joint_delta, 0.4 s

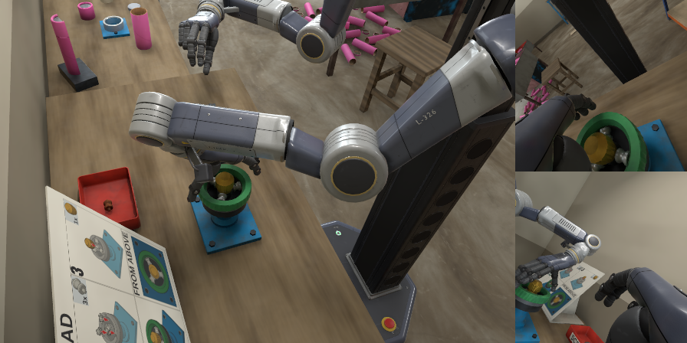R joints 54 16 -1 71 84 -113 -88, 397 -294 206, 30 69 -65, 42 52 74, 54, tips 15 12 125, 24 81 125, 6 82 125, -10 40 66, -22 39 59. L joints -13 47 -26 43 46 -113 -131, 428 -2 127, 0 0 -100, 97 23 0, 96, tips 15 25 116, 21 -119 117, 4 -119 117, -13 -119 114, -28 -115 94. Torso joints 727. Base. Camera 578 496 761, -26 -61 -75, -94 33 6

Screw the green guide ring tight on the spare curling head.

R500500500500500500500501t500499500i500500500r500500500l500500500 L546392606724506544834500t500500500i500500500m500500500r500500500l500499499 B500500500
